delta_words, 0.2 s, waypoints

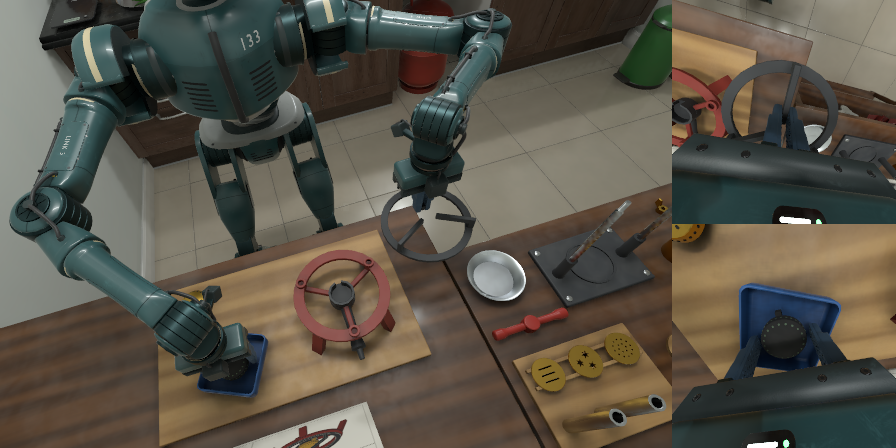R -257 690 155, 0 100 -1, 96 1 29, 68. L 119 579 422, 0 100 1, 96 -1 30, 8. Base. Camera 1491, -7 83 55, 100 9 0

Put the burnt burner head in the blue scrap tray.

R up 12 away 1 L up 2 tipaway 0 close 8 B500500500
